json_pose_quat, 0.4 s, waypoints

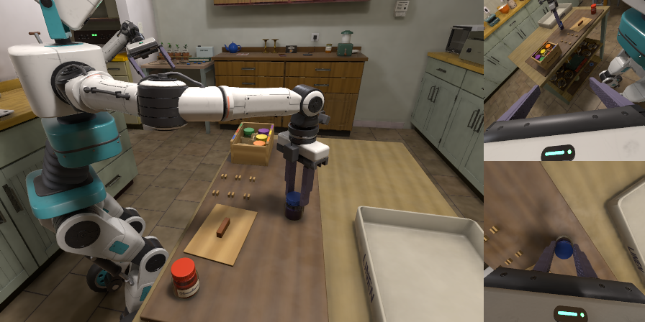R 408 -639 80, 0 0 -100, -10 -99 0, 44. L 421 181 297, 9 -76 -65, -97 7 -22, 128. Base. Camera -61 -994 503, 55 69 -48, 77 -63 -2
{"right": {"position": [0.408, -0.639, 0.080], "rotation": [0.000, -0.999, 0.052, 0.000], "gripper": 0.044}, "left": {"position": [0.421, 0.181, 0.297], "rotation": [0.228, 0.584, -0.695, 0.352], "gripper": 0.128}, "base": [0.000, 0.000, 0.000]}

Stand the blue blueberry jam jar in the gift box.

{"right": {"position": [0.413, -0.617, 0.130], "rotation": [-0.001, -0.999, 0.053, -0.002], "gripper": 0.038}}
